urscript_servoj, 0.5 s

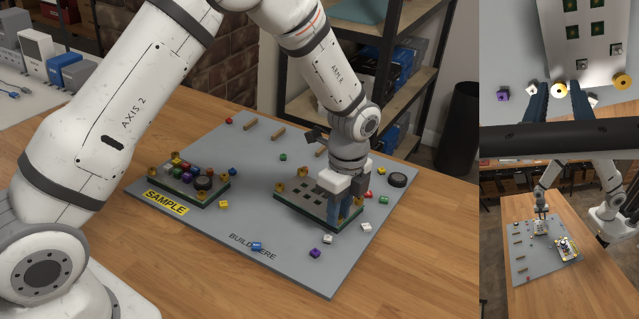R joints 18 39 105 0 37 -101, 563 -167 901, 0 0 -100, 99 -13 0, 27. Torso joints 539. Base. Camera -94 -450 1508, 64 52 -57, 63 -78 0
servoj([0.3216, 0.6729, 1.8287, 0.0023, 0.6401, -1.7620])
rq_move(192)
set_torso([0.539])
set_base([0.000, 0.000, 0.0000])

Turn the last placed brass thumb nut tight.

servoj([0.3188, 0.6692, 1.8354, -0.0078, 0.6320, -2.5991])
rq_move(234)
